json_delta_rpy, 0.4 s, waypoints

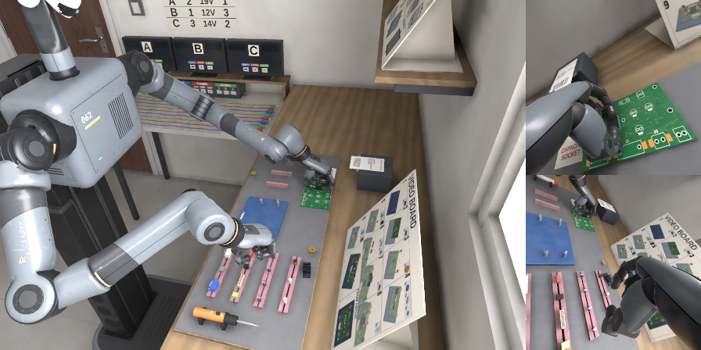R 540 -138 945, 0 0 -100, 72 70 0, 16, tips 17 24 108, 26 69 109, 6 44 75, -13 41 67. L 635 301 815, 1 -7 -100, -98 -18 0, 7, tips 18 -30 107, 25 -63 109, 6 -44 71, -13 -41 62. Base. Camera 752 -691 1653, -24 75 -61, 96 26 -6

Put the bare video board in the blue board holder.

{"right": {"position": {"x": -0.2, "y": -0.1, "z": 0.3}, "grip": 0.17, "thumb": {"thumb_x": -0.1, "thumb_y": -0.1, "thumb_z": 0.0}, "index": {"index_x": 0.6, "index_y": 0.0, "index_z": -0.2}, "middle": {"middle_x": 0.0, "middle_y": -0.1, "middle_z": 0.0}, "ring": {"ring_x": 0.0, "ring_y": 0.1, "ring_z": 0.0}}, "left": {"position": {"x": -9.7, "y": -11.3, "z": 62.2}, "grip": 0.00, "thumb": {"thumb_x": 1.0, "thumb_y": -7.9, "thumb_z": -2.8}, "index": {"index_x": 0.0, "index_y": 8.0, "index_z": -3.0}, "middle": {"middle_x": 0.0, "middle_y": 0.0, "middle_z": -4.9}, "ring": {"ring_x": 0.0, "ring_y": -1.0, "ring_z": -4.5}}}
